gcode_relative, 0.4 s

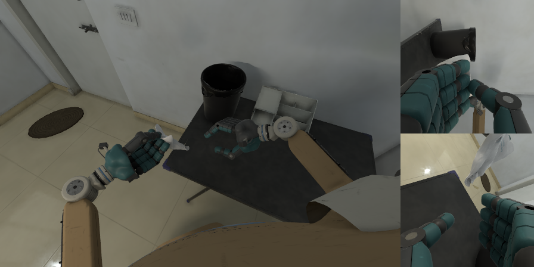R 440 -236 879, 47 69 -55, 75 2 66, 50, tips 0 -39 180, 43 36 184, 14 36 184, -14 36 184, -43 36 184. L 472 0 962, 42 -91 -5, 2 -4 100, 0, tips 0 14 180, 43 -5 184, 14 -5 184, -14 -5 184, -43 -5 184. Camera 85 -28 1488, 55 -20 -81, -35 -94 0

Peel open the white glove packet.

T1 G91 G1 X-10.4 Y33.1 Z11.6 A11.9 B-5.6 C-8.0 S50.2
T2 G91 G1 X13.7 Y2.0 Z29.0 A-0.5 B-0.5 C-1.0 S0.0
